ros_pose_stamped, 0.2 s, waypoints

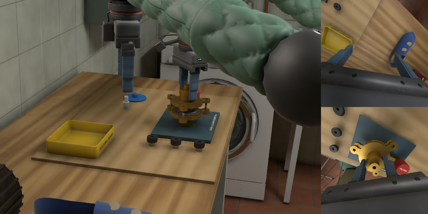R 569 -360 114, 0 0 -100, 31 -95 0, 42. L 765 -58 247, 0 0 -100, 0 100 0, 110. Camera 854 987 553, -15 -93 -33, -99 14 4
right_pose: {position: {x: 0.5693, y: -0.3597, z: 0.1141}, orientation: {x: -0.988, y: -0.156, z: 0.000, w: 0.002}}
right_gripper: {position: 0.0424}
left_pose: {position: {x: 0.7649, y: -0.0575, z: 0.2469}, orientation: {x: 0.000, y: -1.000, z: -0.002, w: 0.001}}
left_gripper: {position: 0.1100}

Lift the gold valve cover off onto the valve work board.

right_pose: {position: {x: 0.5700, y: -0.3593, z: 0.1524}, orientation: {x: -0.988, y: -0.152, z: 0.000, w: 0.002}}
right_gripper: {position: 0.0322}
left_pose: {position: {x: 0.7642, y: -0.0569, z: 0.2475}, orientation: {x: 0.000, y: -1.000, z: -0.002, w: 0.001}}
